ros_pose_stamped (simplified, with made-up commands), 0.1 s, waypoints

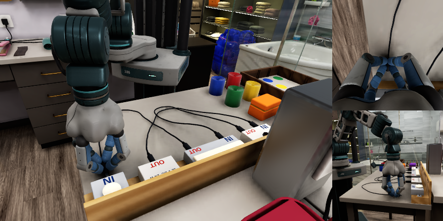R 628 129 19, 0 0 -100, 3 100 0, 12, tips 0 -13 155, 13 0 155, 0 18 157, -16 0 157. Base. Camera 908 334 360, -83 -20 -53, -26 96 5
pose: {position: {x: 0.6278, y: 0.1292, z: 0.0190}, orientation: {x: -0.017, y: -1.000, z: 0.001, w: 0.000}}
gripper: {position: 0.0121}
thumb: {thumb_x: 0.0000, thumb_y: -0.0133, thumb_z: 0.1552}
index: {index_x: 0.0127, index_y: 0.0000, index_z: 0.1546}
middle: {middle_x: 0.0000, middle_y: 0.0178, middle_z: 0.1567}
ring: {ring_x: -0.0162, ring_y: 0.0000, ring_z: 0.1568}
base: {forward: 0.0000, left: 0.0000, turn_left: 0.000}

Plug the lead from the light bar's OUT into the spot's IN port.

pose: {position: {x: 0.6284, y: 0.1299, z: 0.0199}, orientation: {x: -0.017, y: -1.000, z: 0.001, w: 0.000}}
gripper: {position: 0.0000}
thumb: {thumb_x: 0.0000, thumb_y: -0.0134, thumb_z: 0.1551}
index: {index_x: 0.0123, index_y: 0.0000, index_z: 0.1543}
middle: {middle_x: 0.0000, middle_y: 0.0128, middle_z: 0.1542}
ring: {ring_x: -0.0107, ring_y: 0.0000, ring_z: 0.1540}
base: {forward: 0.0001, left: 0.0000, turn_left: 0.000}
